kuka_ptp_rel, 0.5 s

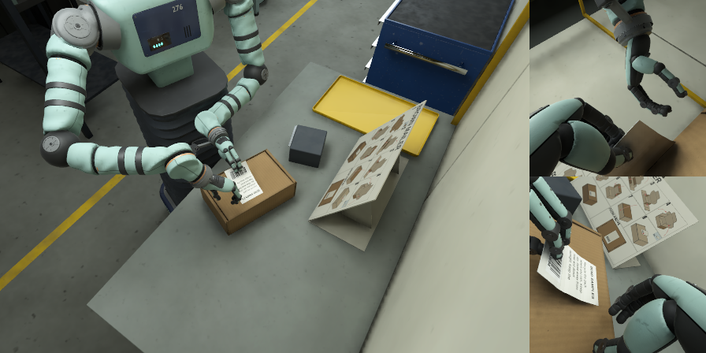R joints 50 45 -56 96 76 -62 24, 495 -103 954, -1 0 -100, 66 75 -1, 30, tips 13 18 105, 18 61 106, 3 61 105. L joints 18 11 -65 96 -49 -82 111, 425 -22 950, 82 -2 -58, -57 2 -82, 0, tips 13 -36 103, 17 -44 104, 4 -45 104. Torso joints 355. Base. Camera 969 -314 1773, -47 34 -81, 59 81 1

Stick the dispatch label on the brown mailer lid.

R: PTP_REL {A1 1.85, A2 -11.55, A3 -3.30, A4 -6.46, A5 -8.30, A6 -0.57, A7 6.22}
R: GRIP(29.4)
L: PTP_REL {A1 -1.98, A2 -0.46, A3 0.16, A4 -0.08, A5 2.33, A6 0.71, A7 -1.35}
SET_base({forward 0.1, left 0.0, turn_left -0.04})
